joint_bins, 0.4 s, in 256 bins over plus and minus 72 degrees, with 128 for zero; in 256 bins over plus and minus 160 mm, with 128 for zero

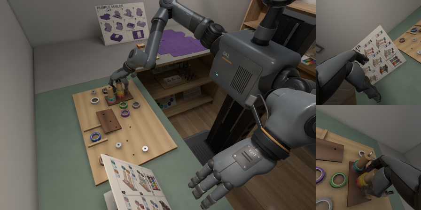R joints 94 88 -116 125 47 -59 105, 563 -314 70, 0 2 -100, 86 -51 -1, 41, tips 16 17 123, 26 74 124, 6 74 125, -13 42 57. L joints 19 73 10 131 70 -96 41, 499 322 269, 0 0 -100, -100 0 0, 96, tips 17 13 122, 29 -106 123, 6 -107 125, -18 -107 121. Torso joints 573. Base. Camera 707 388 660, -34 -62 -71, -90 44 5

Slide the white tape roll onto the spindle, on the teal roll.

135 134 134 131 140 123 116 164 128 121 128 129 136 128 128 137 128 128 127 133 128 128 128 128 128 128 128 255 128 128 128 128 128 128 128 128 128 128 128 128 128 128 128 128
